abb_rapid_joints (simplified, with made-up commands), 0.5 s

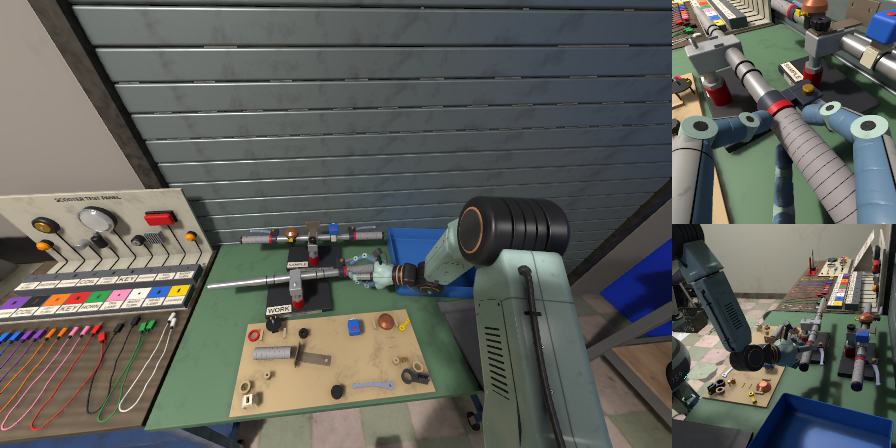R joints 9 45 107 98 66 -36, 544 138 121, 39 84 -36, 69 -53 -49, 34, tips 0 -20 142, 24 13 145, -23 13 144. Torso joints 279. Base. Camera 58 208 740, 77 -2 -64, -3 -100 0
MoveAbsJ [8.7,44.8,107.4,98.0,65.5,-36.4], v10, fine, tool0;
g_MoveTo 33.9;
Set_thumb [0.0,-20.1,142.1];
Set_index [24.4,13.4,145.1];
Set_middle [-23.2,13.4,144.2];
Set_torso [279.0];
Set_base [0.0,0.0,0.0];

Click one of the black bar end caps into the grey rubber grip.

MoveAbsJ [10.5,45.2,106.2,96.1,66.2,-35.6], v40, fine, tool0;
g_MoveTo 43.7;
Set_thumb [0.0,-28.0,145.2];
Set_index [26.5,14.9,146.1];
Set_middle [-25.6,15.0,145.7];
